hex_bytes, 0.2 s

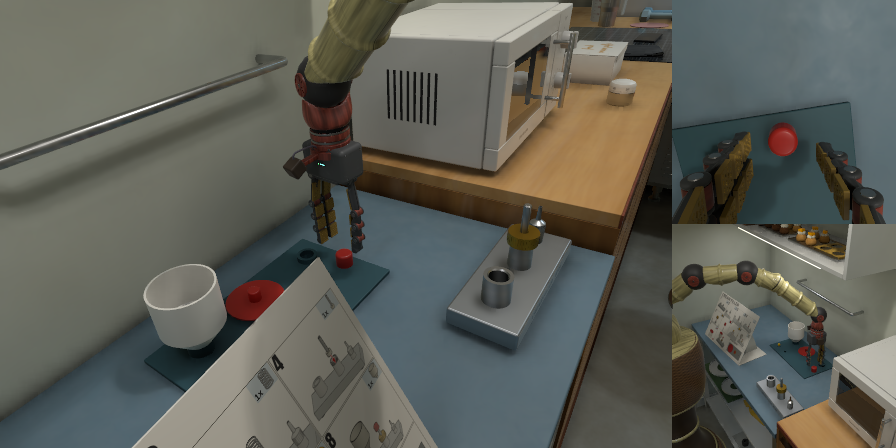R -28 451 686, 2 100 0, 73 -2 -68, 60. Base. Camera 524, -4 53 85, 100 8 0

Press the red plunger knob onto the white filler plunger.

7FE7FF82A80B7F17F48C7800800800
